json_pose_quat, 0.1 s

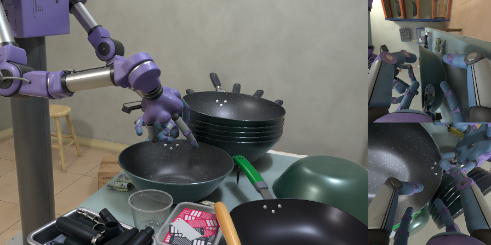R 678 -264 157, 30 54 -79, 58 55 59, 44, tips 0 -34 177, 79 0 190, 0 29 179, -83 0 188. L 578 -193 82, -8 -99 -14, -70 15 -70, 89, tips 0 55 179, 55 0 179, 0 -53 179, -55 0 179. Camera 869 -1341 521, -15 95 -29, 98 17 5
{"right": {"position": [0.678, -0.264, 0.157], "rotation": [0.042, 0.346, 0.880, 0.321], "gripper": 0.044, "thumb": [0.000, -0.034, 0.177], "index": [0.079, 0.000, 0.190], "middle": [0.000, 0.029, 0.179], "ring": [-0.083, 0.000, 0.188]}, "left": {"position": [0.578, -0.193, 0.082], "rotation": [0.274, 0.261, -0.708, 0.596], "gripper": 0.089, "thumb": [0.000, 0.055, 0.179], "index": [0.055, 0.000, 0.179], "middle": [0.000, -0.053, 0.179], "ring": [-0.055, 0.000, 0.179]}}

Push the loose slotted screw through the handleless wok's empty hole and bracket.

{"right": {"position": [0.673, -0.257, 0.158], "rotation": [0.040, 0.351, 0.880, 0.318], "gripper": 0.047, "thumb": [0.000, -0.037, 0.178], "index": [0.059, 0.000, 0.191], "middle": [0.000, 0.030, 0.179], "ring": [-0.064, 0.000, 0.189]}, "left": {"position": [0.577, -0.190, 0.085], "rotation": [0.277, 0.259, -0.702, 0.603], "gripper": 0.094, "thumb": [0.000, 0.056, 0.179], "index": [0.056, 0.000, 0.179], "middle": [0.000, -0.057, 0.179], "ring": [-0.056, 0.000, 0.179]}}
